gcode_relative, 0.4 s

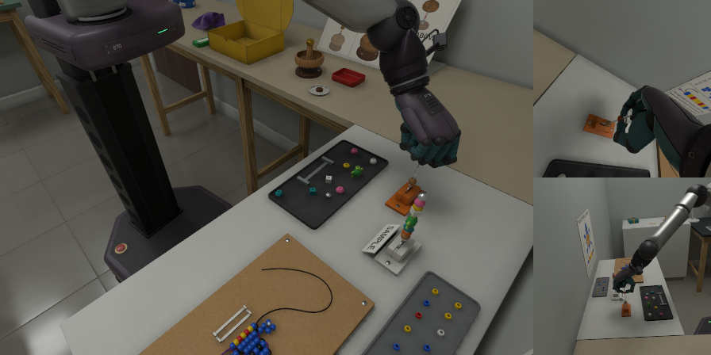R 776 146 103, 0 0 -100, 95 -31 0, 4, tips 17 31 106, 19 56 108, 7 44 65, -10 42 58, -21 41 52. Camera 842 -355 477, -48 55 -68, 78 63 -4

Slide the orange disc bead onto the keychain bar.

G91 G1 X0.1 Y0.6 Z-20.9 A0.0 B0.0 C0.0 S0.0
M100 (thumb) 0.6 1.7 -0.5
M100 (index) -0.6 -1.5 -0.1
M100 (ring) 0.1 -0.9 0.9
